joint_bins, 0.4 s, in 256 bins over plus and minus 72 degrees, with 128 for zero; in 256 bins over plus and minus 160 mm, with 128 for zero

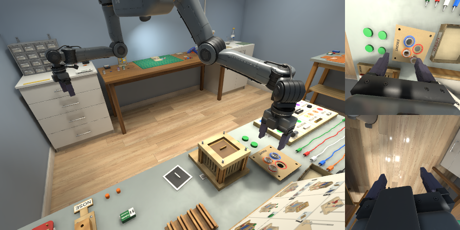R joints -5 -2 12 105 -5 -99 -8, 392 -314 173, 0 0 -100, 0 -100 0, 94. L joints -9 24 87 60 -54 -77 -55, 59 733 111, 0 1 -100, 35 94 1, 70. Torso joints 653. Base. Camera 664 773 565, -62 -57 -54, -65 76 -5

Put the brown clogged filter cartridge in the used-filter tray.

128 128 128 128 128 128 128 255 151 110 135 161 109 98 141 64 128 128 128 128
